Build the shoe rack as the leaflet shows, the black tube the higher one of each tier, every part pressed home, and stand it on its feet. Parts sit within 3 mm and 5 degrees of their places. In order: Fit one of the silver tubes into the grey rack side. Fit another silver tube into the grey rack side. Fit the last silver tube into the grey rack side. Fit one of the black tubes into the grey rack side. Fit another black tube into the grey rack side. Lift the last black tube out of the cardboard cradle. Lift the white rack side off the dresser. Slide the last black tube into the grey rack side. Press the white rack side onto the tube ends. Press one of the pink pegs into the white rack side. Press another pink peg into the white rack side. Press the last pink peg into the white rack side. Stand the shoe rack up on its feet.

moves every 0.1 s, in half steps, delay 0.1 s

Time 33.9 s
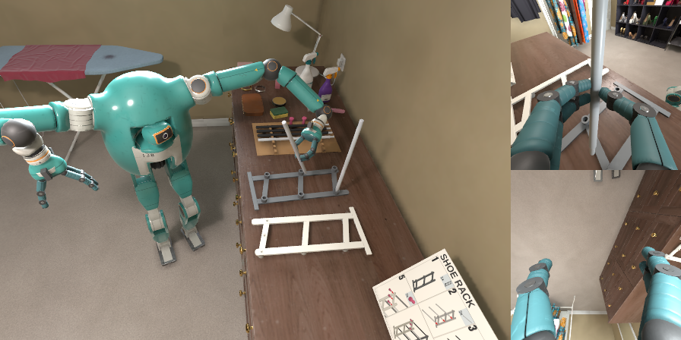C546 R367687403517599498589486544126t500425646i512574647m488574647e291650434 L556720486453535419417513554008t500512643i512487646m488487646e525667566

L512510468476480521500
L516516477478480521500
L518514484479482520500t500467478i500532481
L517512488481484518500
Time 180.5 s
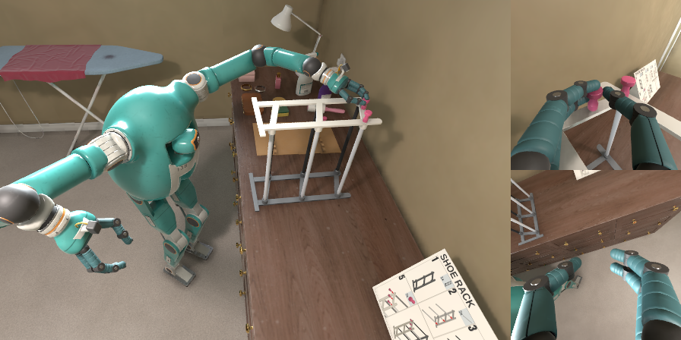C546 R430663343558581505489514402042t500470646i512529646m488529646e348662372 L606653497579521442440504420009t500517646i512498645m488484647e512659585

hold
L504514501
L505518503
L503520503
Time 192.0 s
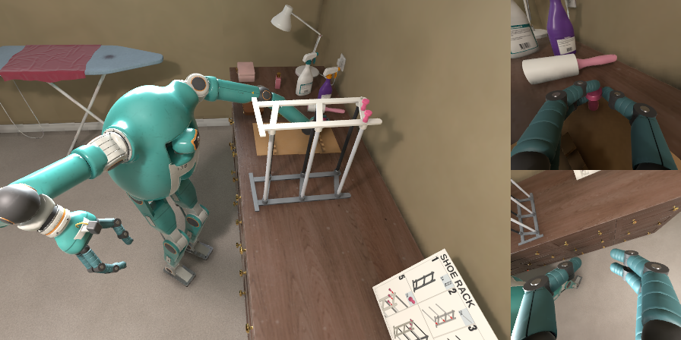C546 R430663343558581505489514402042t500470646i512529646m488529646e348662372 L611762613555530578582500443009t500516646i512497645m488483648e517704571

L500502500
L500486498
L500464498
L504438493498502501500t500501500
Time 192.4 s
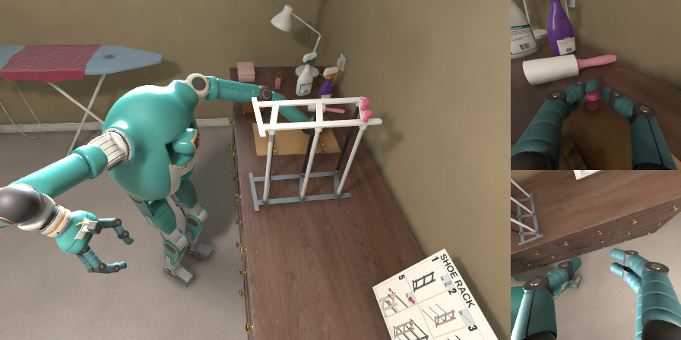C546 R430663343558581505489514402042t500470646i512529646m488529646e348662372 L611758613555530578582500443008t500515645i512497645m488482648e517700574

L505428481497506503500
L505424462494512507500t500502500
L507424446491518510500t500499499
L509422438491520510500t500497499m500505499
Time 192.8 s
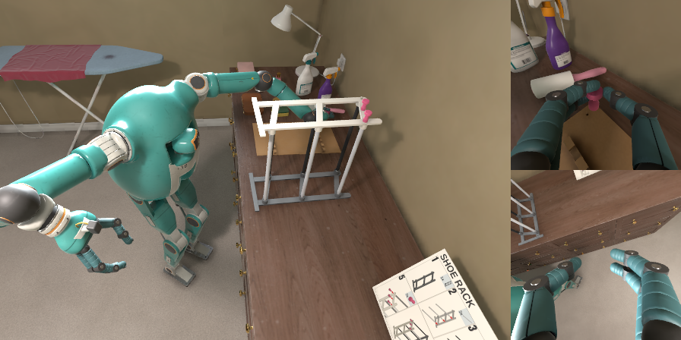C546 R430663343558581505489514402042t500470646i512529646m488529646e348662372 L612742605560536571576501435010t500519646i512498645m488484648e516683582

L507420436491522510500t500494498m501504499
L505418439492526508500
L500414442492528508500
L495414445492530506500e471444534
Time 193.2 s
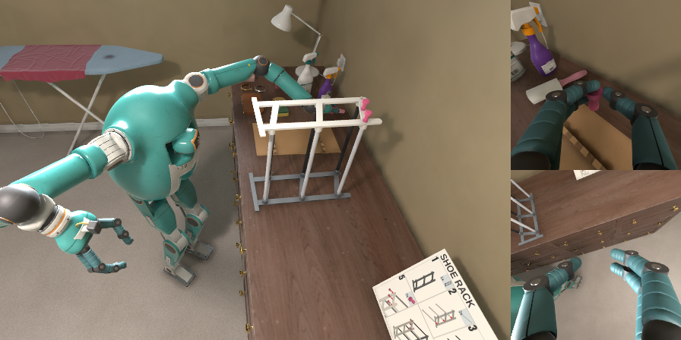C546 R430663343558581505489514402042t500470646i512529646m488529646e348662372 L613725592569545557563502422009t500517646i512498645m488484648e511670590

L494412447492532506500e465446535
L491414451495532505500e463456534
L491410451493534502500
L490416450495534503500
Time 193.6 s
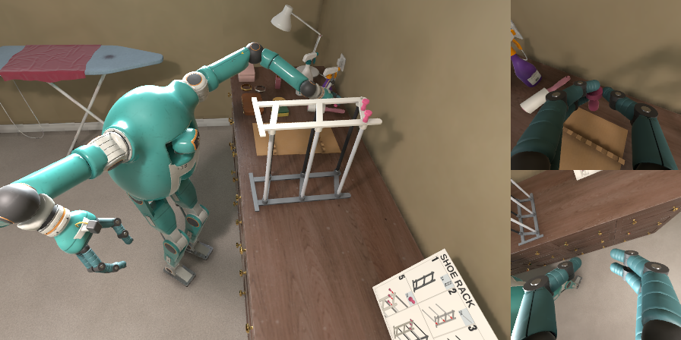C546 R430663343558581505489514402042t500470646i512529646m488529646e348662372 L611706580579550536542500409009t500517646i512497645m488484648e503660597

L492410449495534503500
L494416447496534501500
L497416446494532499500
L499416444497532497500
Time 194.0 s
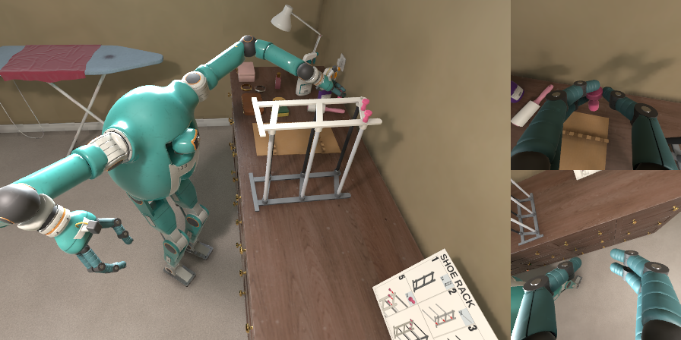C546 R430663343558581505489514402042t500470646i512529646m488529646e348662372 L609686568585551514518497402009t500517646i512497645m488484648e497655602

L500418440497530495500
L503422439498530493500
L505424437498530493500
L507426436498528491500
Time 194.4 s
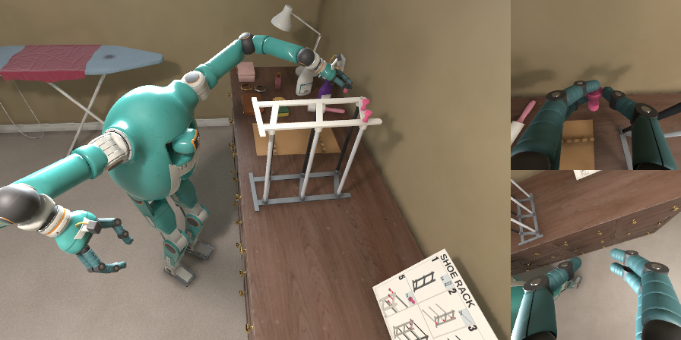C546 R430663343558581505489514402042t500470646i512529646m488529646e348662372 L609669554588547493495495400009t500517646i512497645m488484648e497653601

L507428430498530489500e513484479
L506436425500530490500
L503440420501530488500
L502458416501530488500
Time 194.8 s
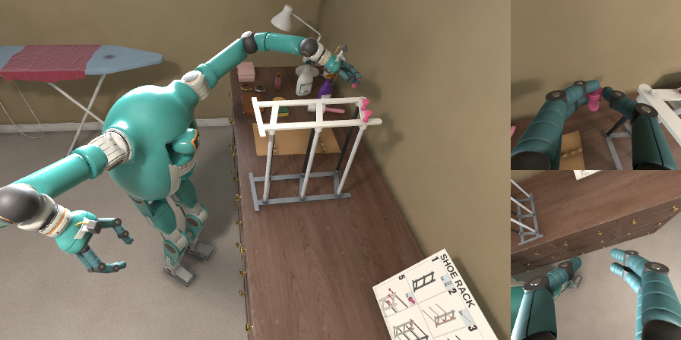C546 R430663343558581505489514402042t500470646i512529646m488529646e348662372 L610653535587539471470497405009t500517646i512497645m488484648e501650596

L500470414501530488500
L501486422501526488500
L498494434500522490500
L498498448502518492500
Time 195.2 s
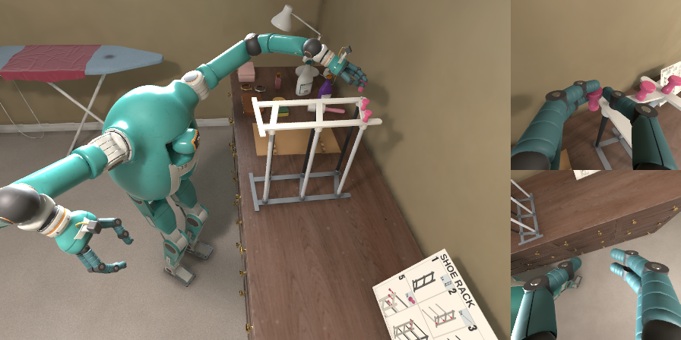C546 R430663343558581505489514402042t500470646i512529646m488529646e348662372 L609650520584533457454500411009t500517646i512497645m488484648e505650591

L499496463501512494500
L499500479499506496500
hold
L500500502500500500500
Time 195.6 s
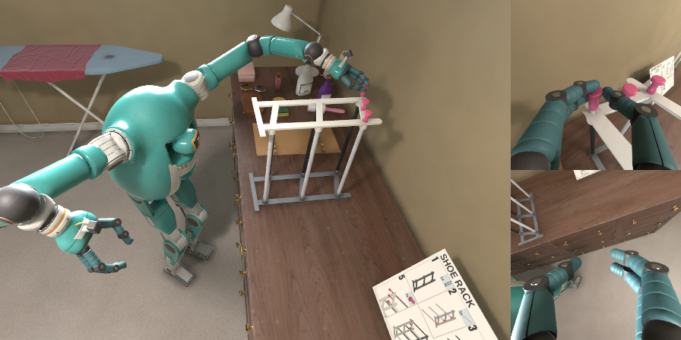C546 R430663343558581505489514402042t500470646i512529646m488529646e348662372 L609649515582530452449502414009t500517646i512497645m488484648e506651589

hold
hold
L500504500499500496500
L500506500498500491500
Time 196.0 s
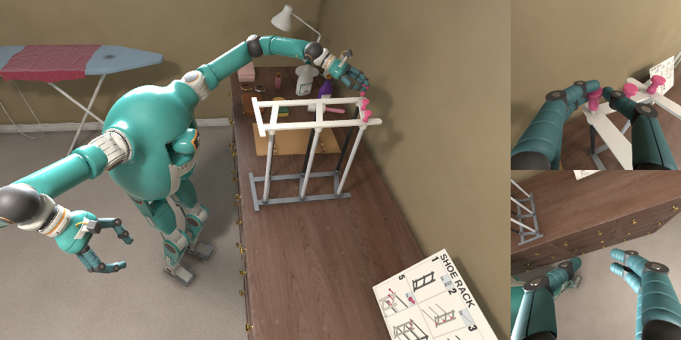C546 R430663343558581505489514402042t500470646i512529646m488529646e348662372 L609649515583530452449502414009t500517646i512497645m488484648e506651590

L498506501498500491500
L498504501499502494500
L498504500
L500506500
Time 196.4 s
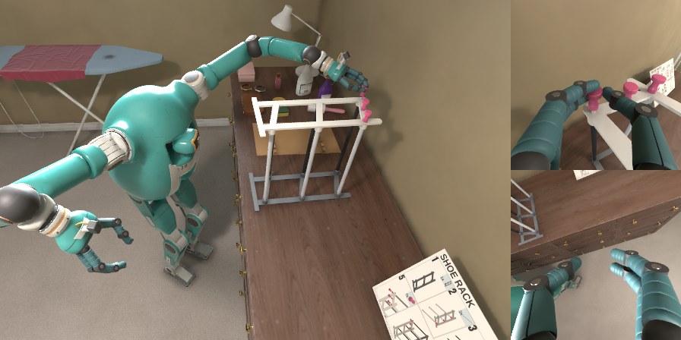C546 R430663343558581505489514402042t500470646i512529646m488529646e348662372 L609651515583525451449504414009t500517646i512497645m488484648e505652591

L500506500498498500500
L500508500
L500508500500500500500
L500510500
